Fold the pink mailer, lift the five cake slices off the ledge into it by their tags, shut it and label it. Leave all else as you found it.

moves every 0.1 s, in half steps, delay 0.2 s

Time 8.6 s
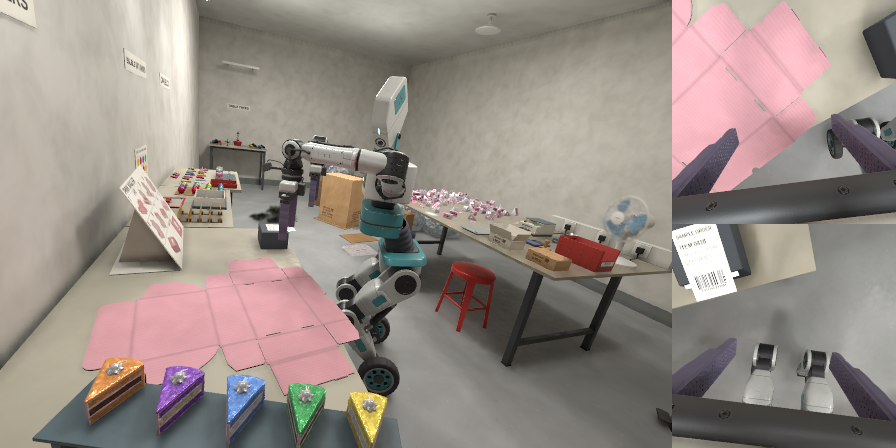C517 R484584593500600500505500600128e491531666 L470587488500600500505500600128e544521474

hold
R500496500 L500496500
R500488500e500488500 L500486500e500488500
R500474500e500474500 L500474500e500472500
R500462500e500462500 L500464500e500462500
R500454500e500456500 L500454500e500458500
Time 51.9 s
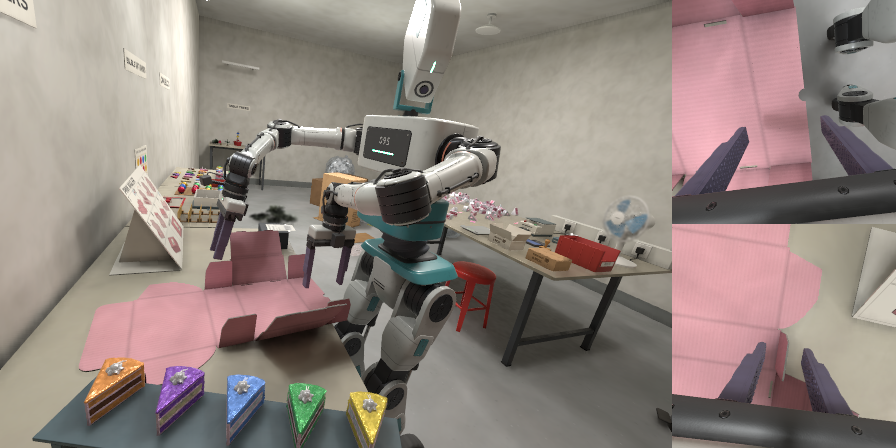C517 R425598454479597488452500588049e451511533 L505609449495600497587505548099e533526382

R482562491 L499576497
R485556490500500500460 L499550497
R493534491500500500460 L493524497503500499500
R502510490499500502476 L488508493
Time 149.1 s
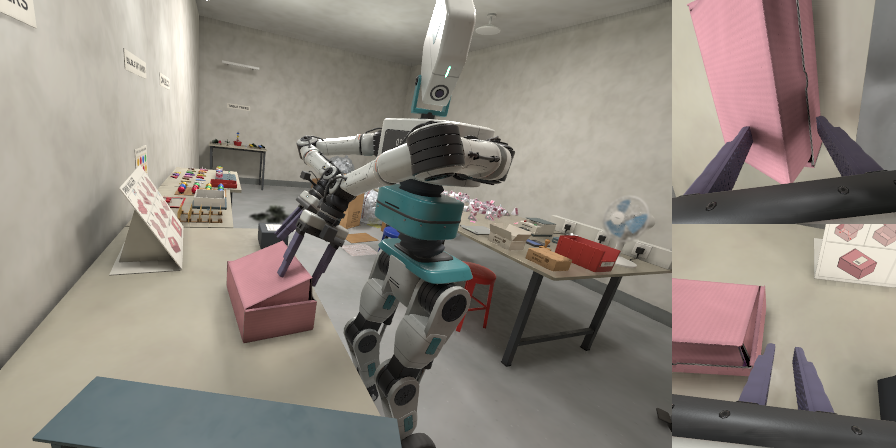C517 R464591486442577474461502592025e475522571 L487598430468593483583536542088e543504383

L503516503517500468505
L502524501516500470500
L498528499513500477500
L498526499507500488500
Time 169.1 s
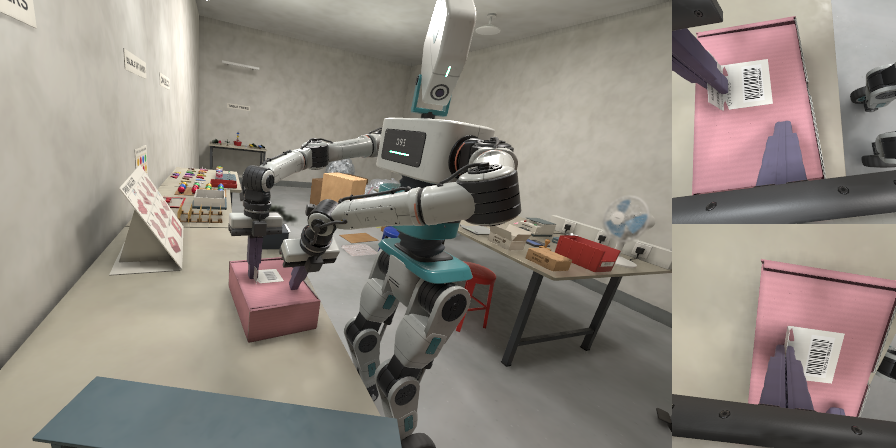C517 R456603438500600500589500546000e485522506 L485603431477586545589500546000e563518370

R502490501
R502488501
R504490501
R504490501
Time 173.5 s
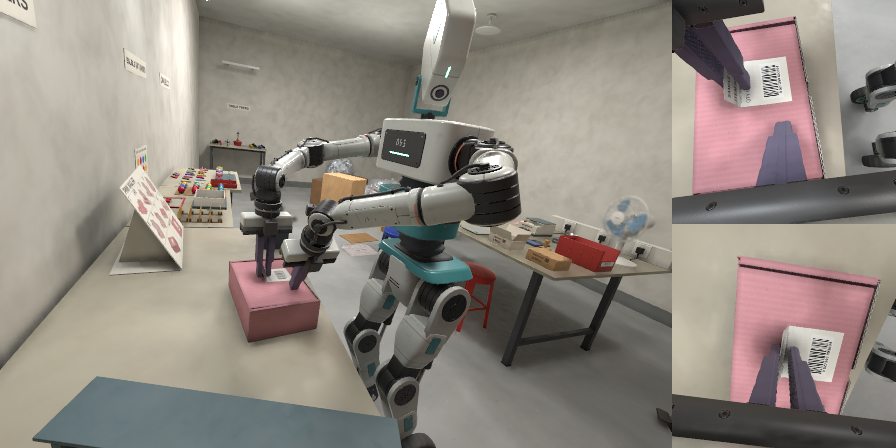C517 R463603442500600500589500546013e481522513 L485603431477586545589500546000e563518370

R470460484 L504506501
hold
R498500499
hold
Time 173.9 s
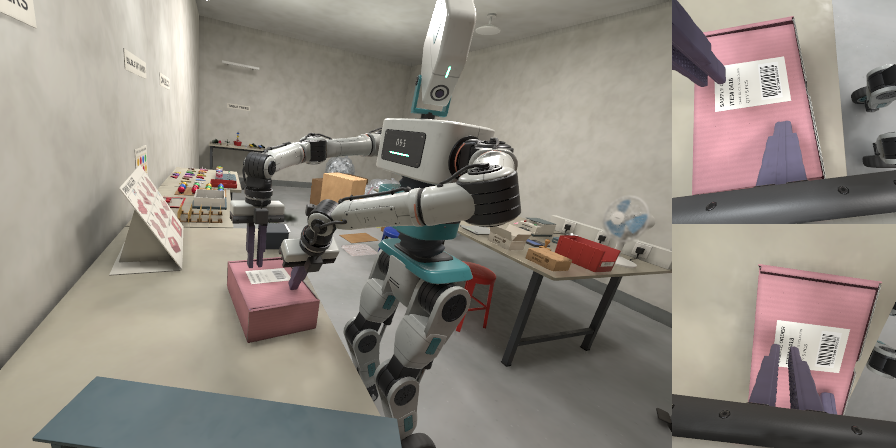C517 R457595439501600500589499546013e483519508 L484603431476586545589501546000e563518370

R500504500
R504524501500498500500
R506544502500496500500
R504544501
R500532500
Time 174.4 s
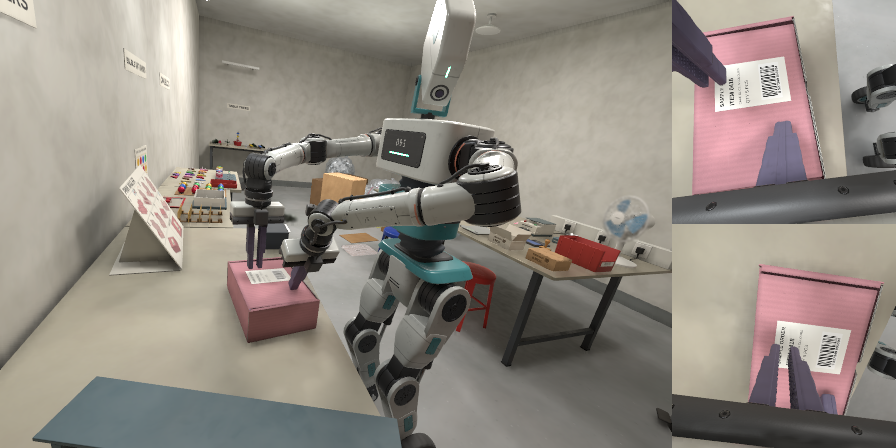C517 R457597439500600500588500547013e483520508 L484603431476586544589501546000e563518370

R500518500
R500506500
R500496500
R506486502
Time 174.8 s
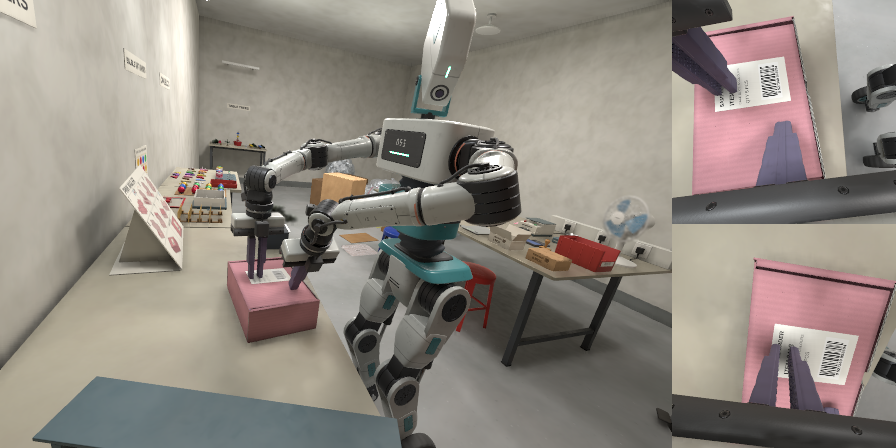C517 R458603439500600500588500548013e485523508 L485603431476586544589501546000e563518370

R532488517e475486535
R554498532
R541512527
R516522508
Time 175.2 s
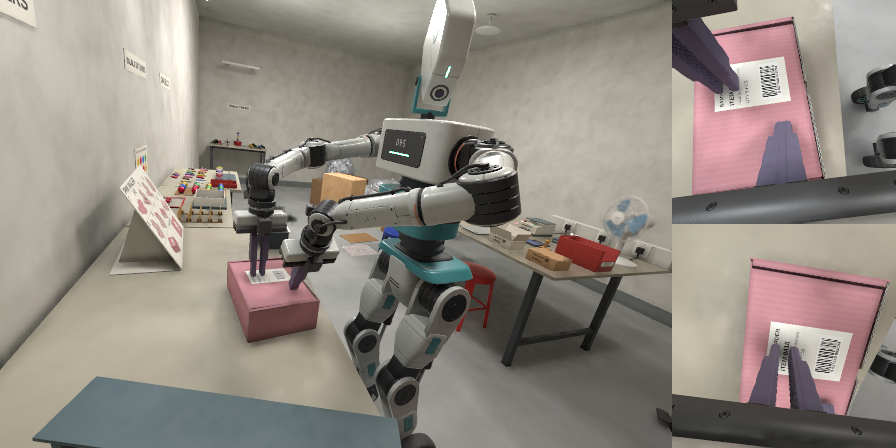C517 R461602440500600500588500548013e482522511 L485603431476586545589501546000e563518370

hold
hold
R500496500
R506486502
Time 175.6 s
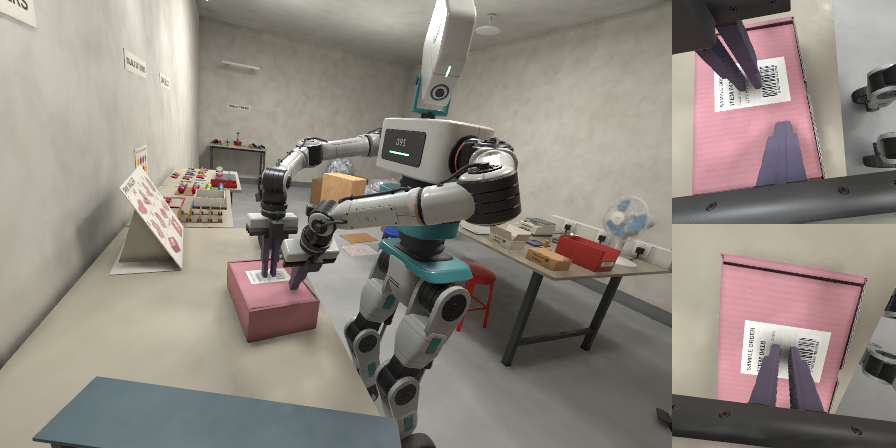C517 R466604444500600500588500548013e480523516 L485603431476586544589501546000e563518370

R532488517
R555498530
R542514525
R514522508
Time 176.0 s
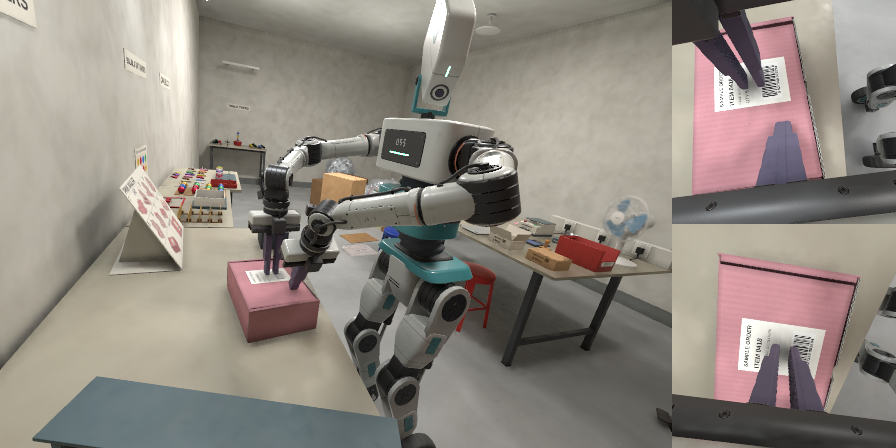C517 R469602445500600500588500548013e478522519 L485603431476586545589501546000e563518370

R503516499
hold
hold
R497478501e495480502 L507484492
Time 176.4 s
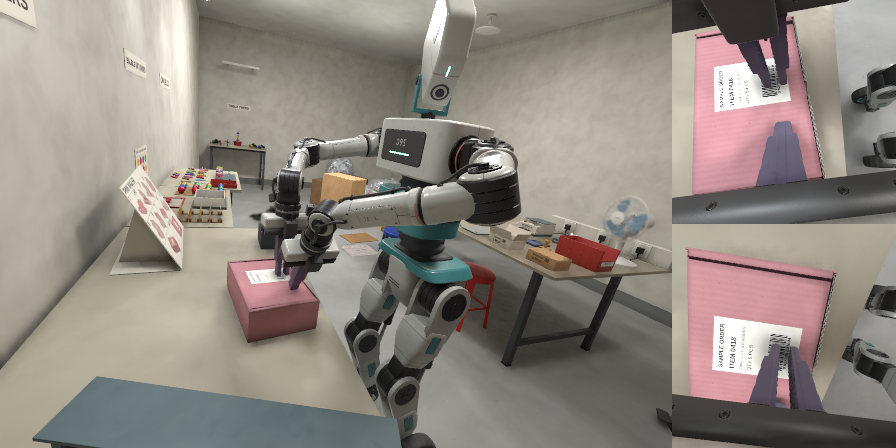C517 R474604448500600500588500548012e477523522 L485603431476586544589501546000e563518370

R493448508500498500516 L515462478501500498517
R476430529 L525448454
R462430554500500500532 L539450434500500500534
R453430565 L542452424
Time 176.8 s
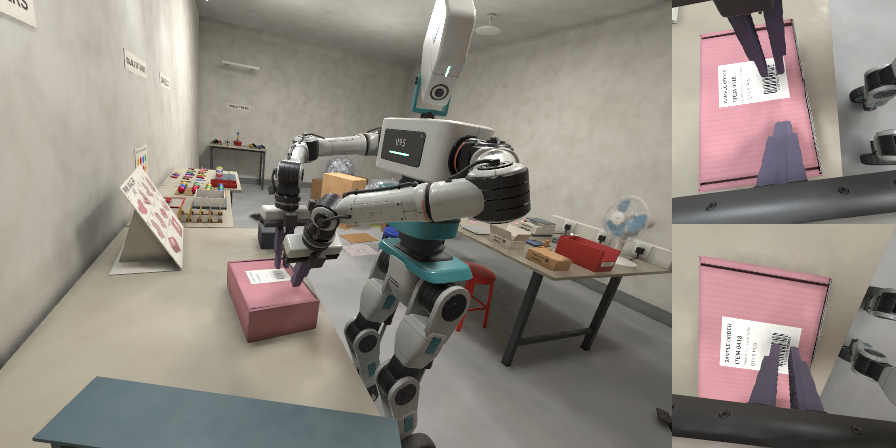C517 R473597450500600500587500548013e476520523 L487598428477586545589500546000e566516368

R455432566501500498516 L543454422501502498540e565476482
R455434566 L543454422501502498534
R456438562e491462557 L540458425
R472462538 L525474454
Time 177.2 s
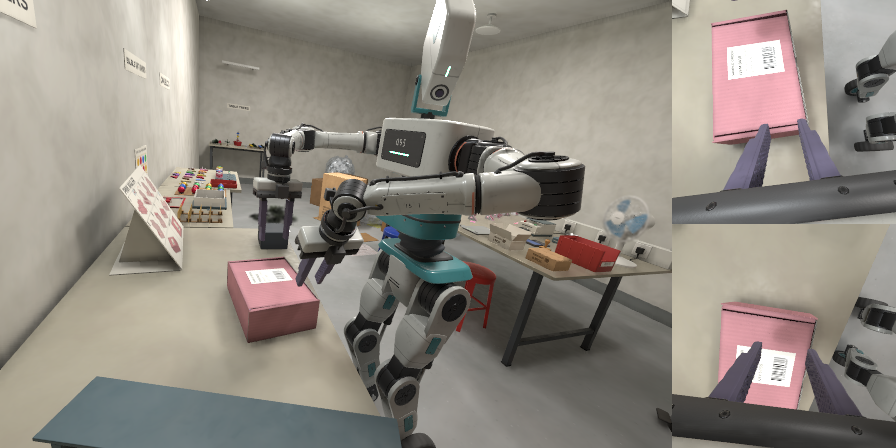C517 R463581464500600499588500548060e471512537 L496587411477586545589500546048e581511363

R491488512
L500502500
hold
hold
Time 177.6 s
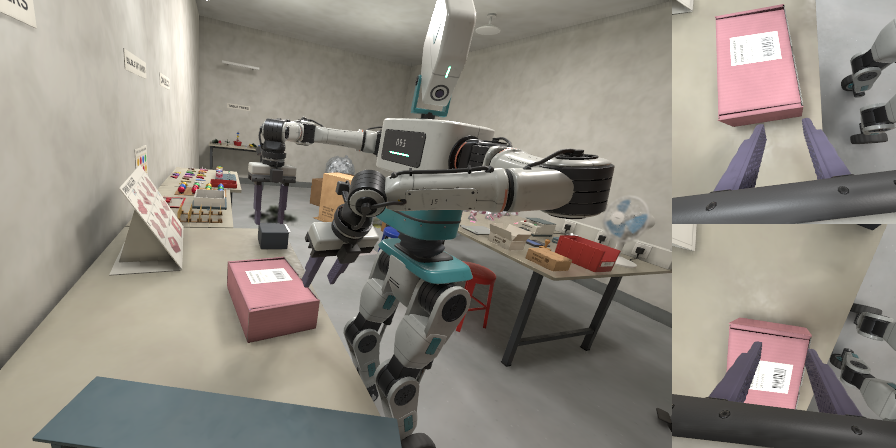C517 R458575471500600500588500548060e470507545 L500582403477586545589500546050e589509362

hold
hold
R500500500
hold
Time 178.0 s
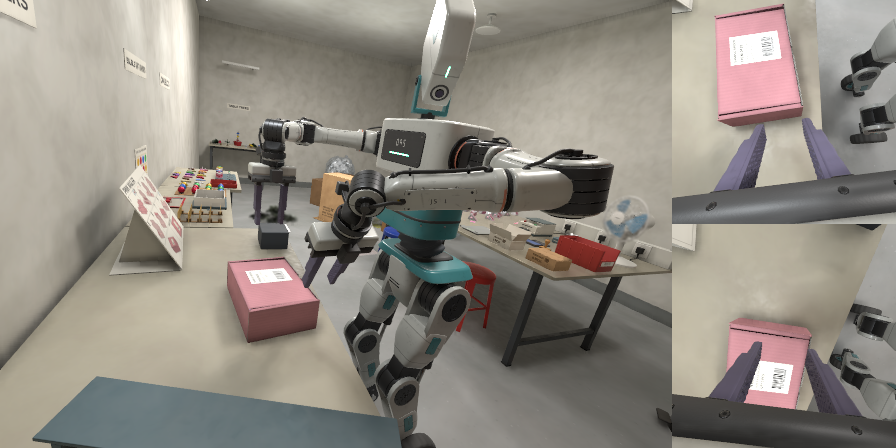C517 R459575471500600500588500548060e470507545 L501582403477587545589500546050e589509362

hold
hold
hold
hold
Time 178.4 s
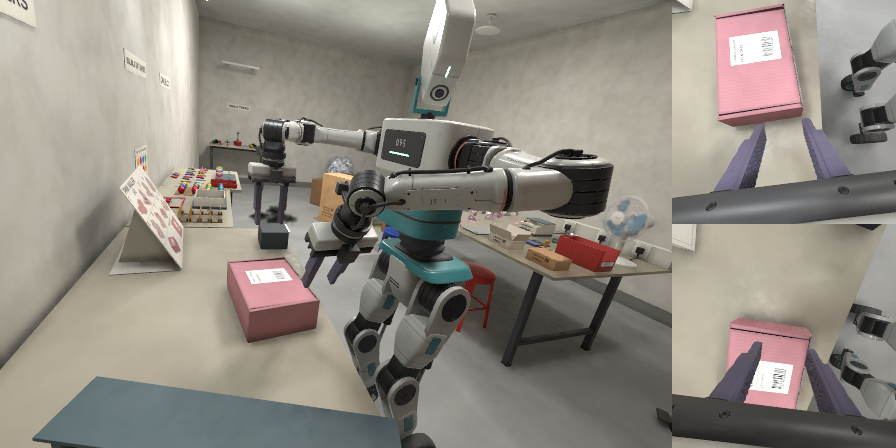C517 R459575471500600500588500548060e470507545 L500582403477587545589500546050e589509362

hold
hold
hold
hold
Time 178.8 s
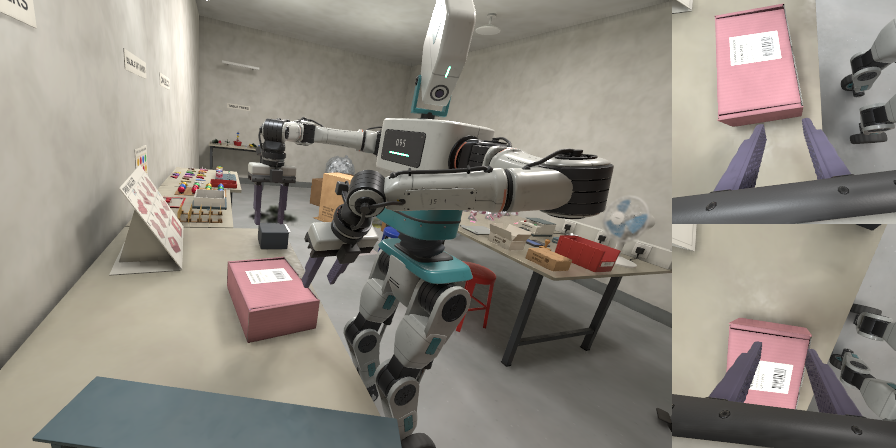C517 R459575471500600500588500548060e470507545 L500582403477587545589500546050e589509362

hold
hold
hold
hold
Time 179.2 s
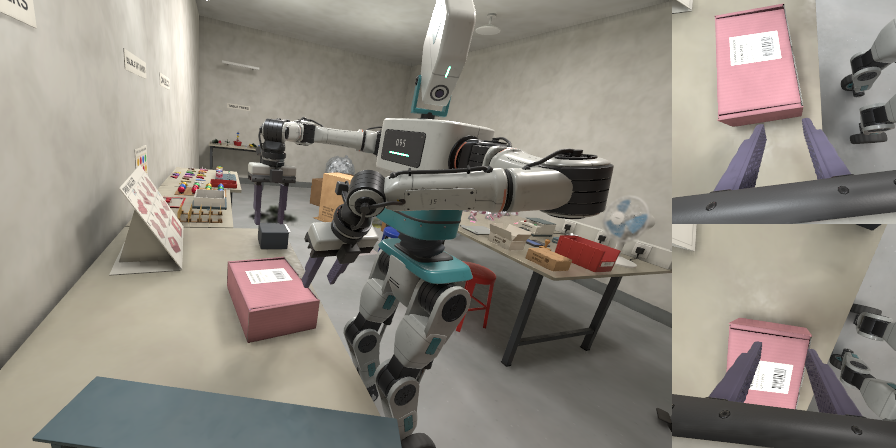C517 R459575471500600500588500548060e470507545 L500582403477587545589500546050e589509362

hold
hold
hold
hold
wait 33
done
